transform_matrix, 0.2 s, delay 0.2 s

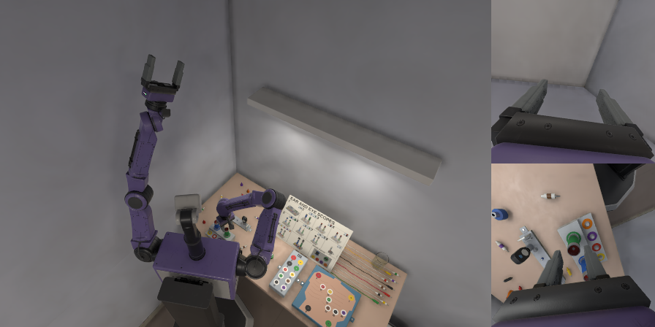R 386 -31 126, 0 1 -100, -72 69 0, 42. L 341 89 1160, 36 -32 87, 69 -54 -48, 94. Base. Camera -432 -293 1577, 67 12 -73, 16 -99 -1
right matrix: -0.690 -0.724 0.004 0.386 -0.724 0.690 0.006 -0.031 -0.007 0.001 -1.000 0.126; gripper: 0.042
left matrix: -0.627 0.688 0.364 0.341 -0.778 -0.540 -0.320 0.089 -0.024 -0.484 0.875 1.160; gripper: 0.094
base: 0.000 0.000 0.000

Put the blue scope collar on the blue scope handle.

right matrix: -0.523 -0.852 0.003 0.411 -0.852 0.523 0.004 -0.110 -0.005 -0.001 -1.000 0.124
left matrix: -0.627 0.688 0.364 0.340 -0.778 -0.540 -0.320 0.089 -0.024 -0.485 0.874 1.160
